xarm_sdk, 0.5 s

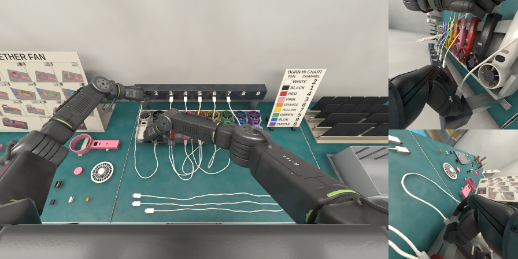R 484 185 62, 19 1 -98, -15 99 -2, 11, tips 15 23 91, 14 56 92, 6 37 62, -8 33 55, -18 33 48. L 667 253 155, 63 -2 -78, 6 100 2, 14, tips 14 -20 91, 14 -58 92, 5 -36 62, -8 -34 54, -19 -34 49. Base. Head 0 56. Camera 126 2 696, 56 0 -83, 0 -100 0
right.set_servo_cartesian([483.7, 185.2, 62.4, -178.8, 10.8, -171.4])
right.set_gripper_position(119)
right.move_thumb(14.7, 22.6, 90.9)
right.move_index(14.4, 56.1, 91.6)
right.move_middle(5.6, 36.7, 61.8)
right.move_ring(-8.3, 33.4, 54.5)
right.move_little(-18.3, 33.3, 47.9)
left.set_servo_cartesian([667.5, 252.9, 155.4, 178.3, 38.8, 175.8])
left.set_gripper_position(152)
left.move_thumb(14.1, -20.3, 90.6)
left.move_index(14.1, -58.2, 91.8)
left.move_middle(5.4, -36.3, 62.0)
left.move_ring(-8.3, -34.2, 54.2)
left.move_little(-18.6, -33.6, 48.8)
base.move(0.0, 0.0, 0.0)
head.move(0.0, 55.9)

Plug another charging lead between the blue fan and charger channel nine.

right.set_servo_cartesian([441.5, 109.5, 96.3, -179.0, 11.1, -188.7])
right.move_thumb(14.6, 22.4, 90.9)
right.move_index(14.5, 56.1, 91.5)
right.move_middle(5.6, 36.8, 61.9)
right.move_ring(-8.3, 33.2, 54.5)
right.move_little(-17.9, 33.3, 49.4)
left.set_servo_cartesian([592.6, 265.9, 159.2, 180.9, 35.8, 193.5])
left.move_thumb(13.7, -20.0, 90.8)
left.move_index(13.8, -58.1, 91.8)
left.move_middle(5.4, -36.1, 61.3)
left.move_ring(-8.3, -33.8, 55.0)
left.move_little(-18.1, -33.2, 49.6)
base.move(0.1, 0.0, 0.0)
